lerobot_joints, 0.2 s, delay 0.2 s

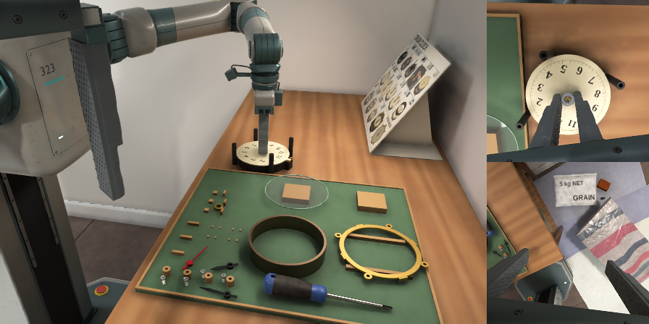R joints 150 71 -116 105 -63 116 -109, 427 -488 349, 0 0 -100, -58 -82 0, 128. L joints 96 54 -100 127 -90 84 -98, 479 256 44, 0 0 -100, -17 99 0, 21. Torso joints 619. Base. Camera 626 -665 508, -19 86 -48, 98 21 0
{"right_j1.pos": 150.5, "right_j2.pos": 71.4, "right_j3.pos": -116.2, "right_j4.pos": 105.0, "right_j5.pos": -63.3, "right_j6.pos": 115.5, "right_j7.pos": -109.4, "right_grip.pos": 100, "left_j1.pos": 96.5, "left_j2.pos": 54.1, "left_j3.pos": -100.0, "left_j4.pos": 127.2, "left_j5.pos": -89.8, "left_j6.pos": 83.7, "left_j7.pos": -97.6, "left_grip.pos": 17, "t1.pos": 618.7, "forward.pos": 0.0, "left.pos": 0.0, "turn_left.pos": 0.0}

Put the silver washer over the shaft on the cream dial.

{"right_j1.pos": 150.5, "right_j2.pos": 71.4, "right_j3.pos": -116.1, "right_j4.pos": 105.0, "right_j5.pos": -63.3, "right_j6.pos": 115.5, "right_j7.pos": -109.4, "right_grip.pos": 100, "left_j1.pos": 96.7, "left_j2.pos": 54.2, "left_j3.pos": -99.8, "left_j4.pos": 127.3, "left_j5.pos": -89.6, "left_j6.pos": 83.9, "left_j7.pos": -97.6, "left_grip.pos": 14, "t1.pos": 618.8, "forward.pos": 0.0, "left.pos": -0.1, "turn_left.pos": 0.0}
